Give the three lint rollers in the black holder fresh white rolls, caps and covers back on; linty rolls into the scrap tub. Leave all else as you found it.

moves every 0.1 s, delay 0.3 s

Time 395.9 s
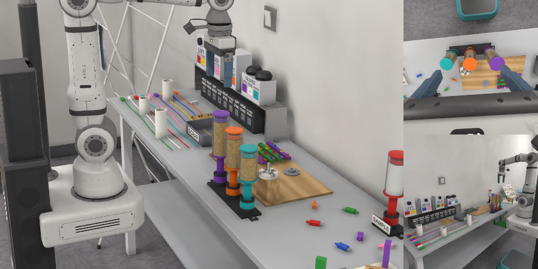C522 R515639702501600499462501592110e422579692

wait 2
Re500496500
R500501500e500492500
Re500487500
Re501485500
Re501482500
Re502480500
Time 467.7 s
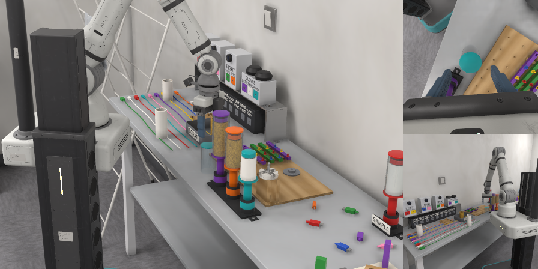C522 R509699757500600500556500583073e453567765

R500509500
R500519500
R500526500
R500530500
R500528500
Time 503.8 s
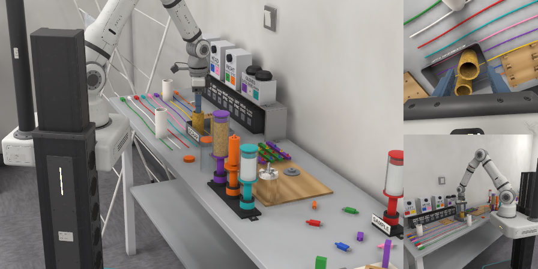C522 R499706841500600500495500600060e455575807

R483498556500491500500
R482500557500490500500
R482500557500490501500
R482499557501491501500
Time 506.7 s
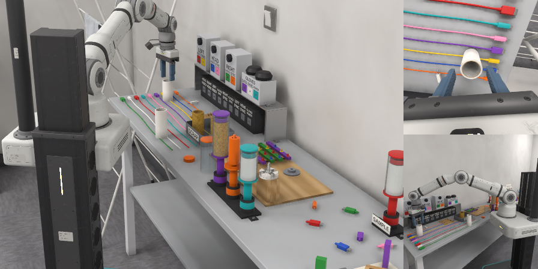C522 R464710943500600500441500581054e438618860

R500505500500500500497
hold
R500499500501500500497
R500499500
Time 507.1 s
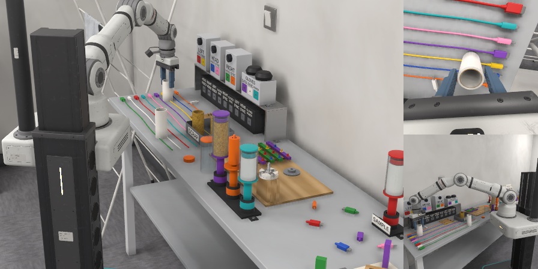C522 R464717943500600500441501581051e438622861

R500499500500500500497
R500500499
hold
hold
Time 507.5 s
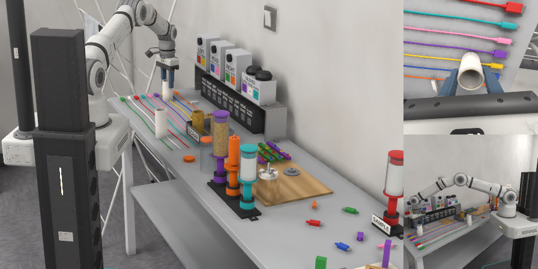C522 R464717943500600500441500581044e438622861

hold
R500494500
R500488500
R500477500
R500471500
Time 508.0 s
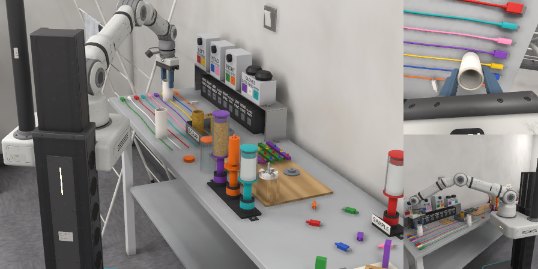C522 R464717943500600500441500581043e438622861

R500473500
R500481500
R500491500
hold
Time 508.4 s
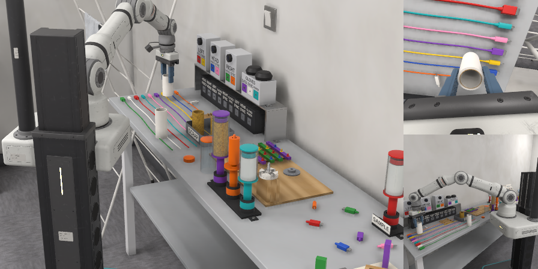C522 R464710943500600500441500581043e438618860

hold
hold
R500493499500501500500
R501485496500502500500
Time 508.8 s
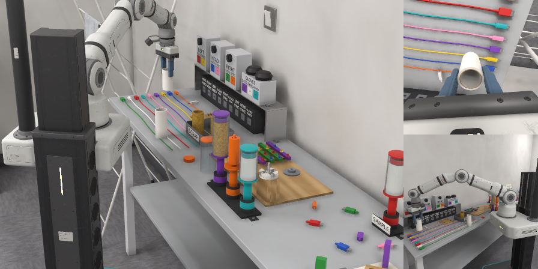C522 R464705943500600500441500581043e437616859

R504474486500504500500
R507467474500505500500
R511463462500507500500
R512466454500507500500
R514471449500507501500
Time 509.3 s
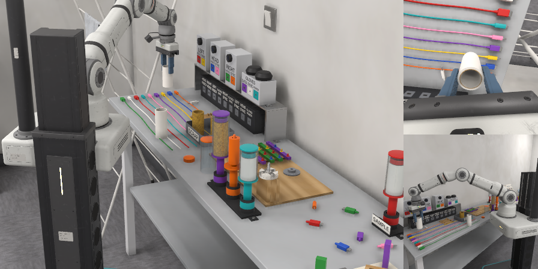C522 R465700941500600500443500582043e437612857

R514474447500507500500
R515477446499508500500
R515479445499508500500
R515481445499507500500
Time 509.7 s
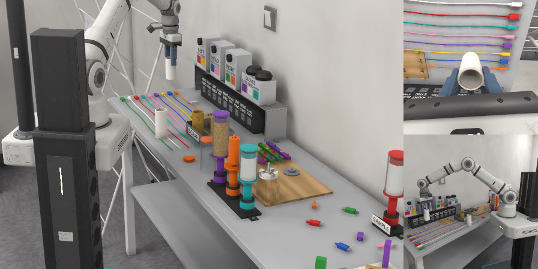C522 R470686924500600500451500587043e438593844

R515482444500507500500
R515483444500507500500
R516484444499507500500
R516485444499507500500
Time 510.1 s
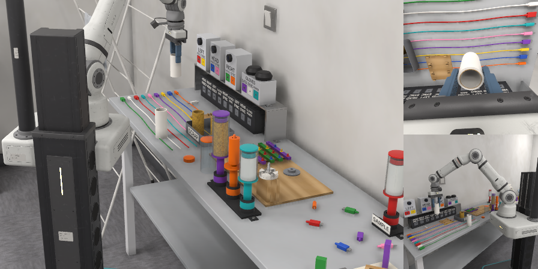C522 R476678902500600500460500592043e438579828

R516485444499508500500
R516486443500508500500
R516486443499507500500
R515487443499507500500
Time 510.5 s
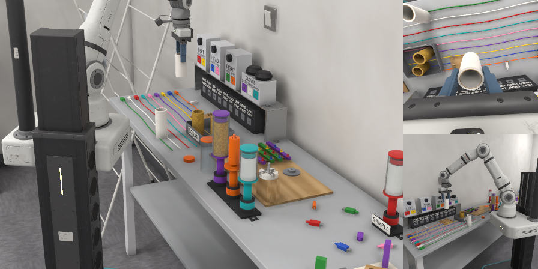C522 R482672880500600500469500595043e436569812

R515488444499507500500
R516489443500508500500
R517488443500507500500
R516488443499507500500
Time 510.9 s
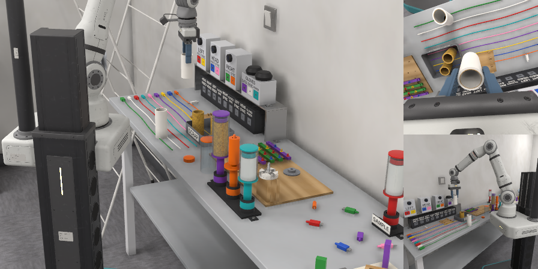C522 R489666857500600500479500598043e433563798

R516489443499507500500
R516490443499508500500
R517490443499508500500
R517490443499507500500
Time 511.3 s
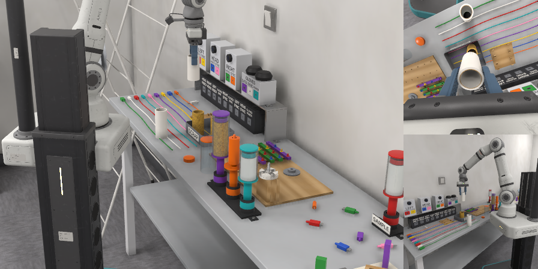C522 R495662837500600501488499599043e429560786

R517490443499507500500
R517490443500507500500
R517490442500507499500
R517491442499507499500
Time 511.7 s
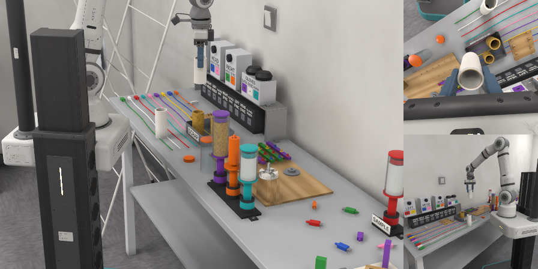C522 R502658811500600500500500600043e426558779

R517492442499507500500
R518493443499507500500
R518493442499508500500
R517493442499508500500
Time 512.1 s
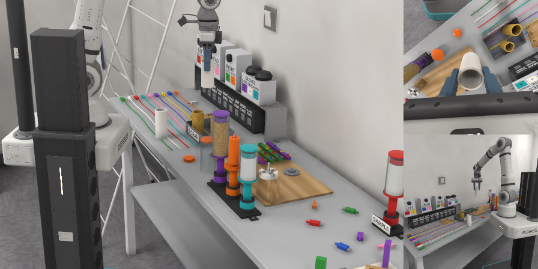C522 R509654788500600501510499599043e425558774

R518494441499507500500
R518495441499507500500
R518496441499507500500
R517497442499507500500
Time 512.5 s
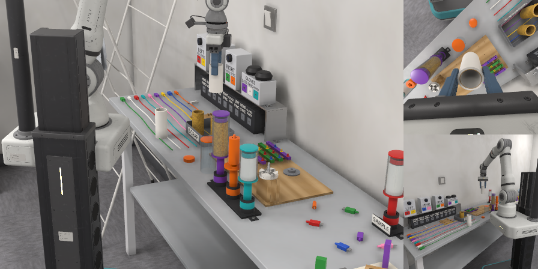C522 R515651766500600501521499598043e429559770

R517499442500507500500
R517502442500508499500
R517504442499508499500
R517507442499507500500
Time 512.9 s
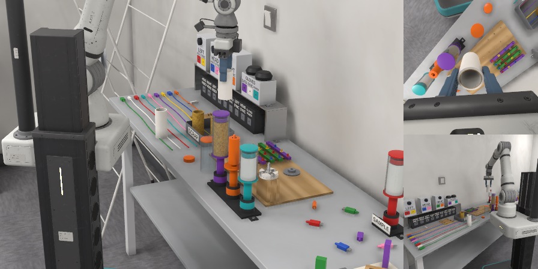C522 R522650742500600500530500595043e437561764

R516511444499507500500
R514519450500507500500
R511525460499506500500
R507525476499504500500
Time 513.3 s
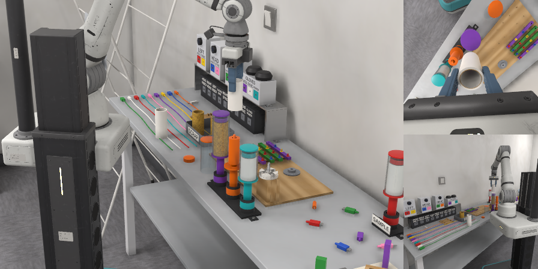C522 R529651719500600500540500592043e447566754

R504519490499503500500
R501510498
hold
hold
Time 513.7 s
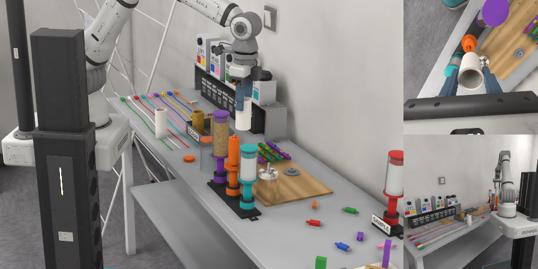C522 R534660703499600500547500588043e456573745

hold
hold
hold
R495500503
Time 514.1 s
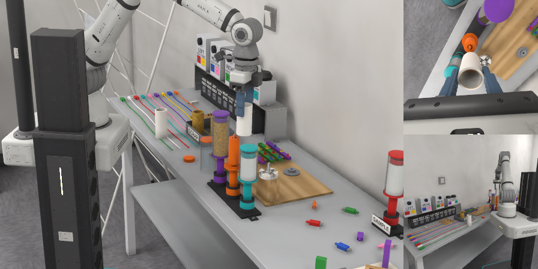C522 R534662702500600500549500587043e457574744

R490501506
R485502509
R485503510
R489506507
R493508504
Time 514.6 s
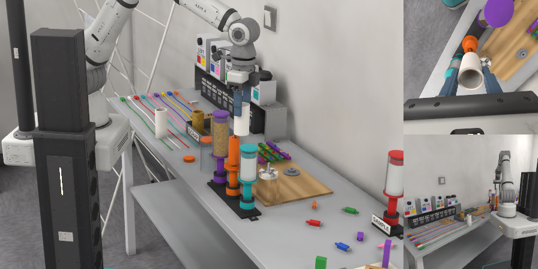C522 R532663703500600500548500587043e456573745

R497510501
R499509501
R500508501
R500507500
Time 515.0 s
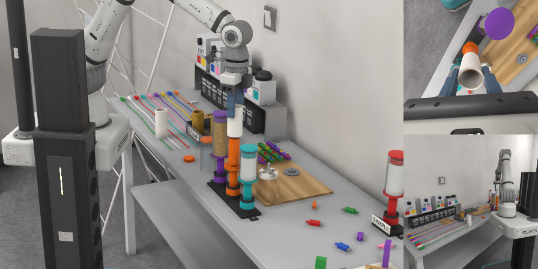C522 R528665706500600500548500587043e453570746

hold
hold
hold
R500505501
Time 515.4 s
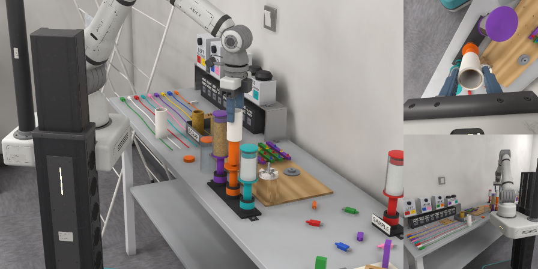C522 R528669706500600500548500587043e453571746

R500511500
R500519500
R500524500
R500527501
R500527500
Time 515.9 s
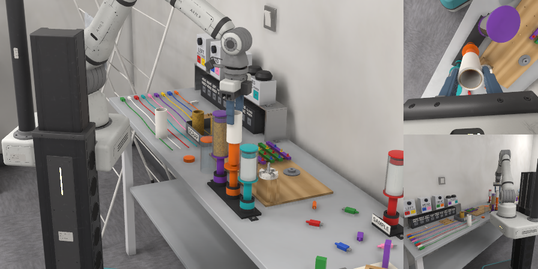C522 R527671706500600500548500587043e454572746

R500526500
R499524500
R500518500
R500511500500500499514
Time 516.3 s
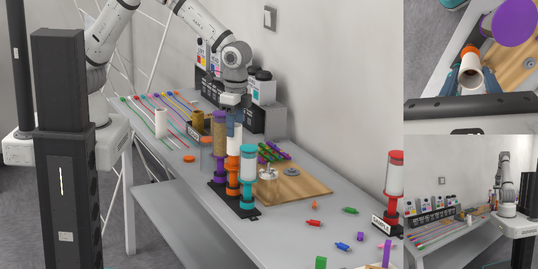C522 R528681706500600500548500588043e458574744

R500506500
hold
hold
hold
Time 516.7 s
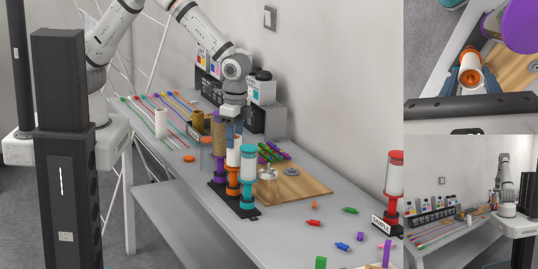C522 R528689706500600500548500588043e461577742

hold
hold
hold
R500493501
R500485501500500500503
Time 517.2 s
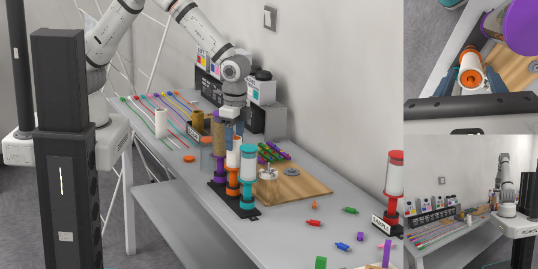C522 R528689706500600500548500588057e461577742

R499471501
R498460503
R494453513
R489455526
R483466539
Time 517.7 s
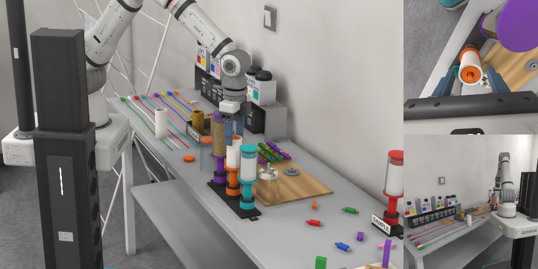C522 R528685706500600500548500588060e458575743

R479478547
R476490552
R475498553
R475504553
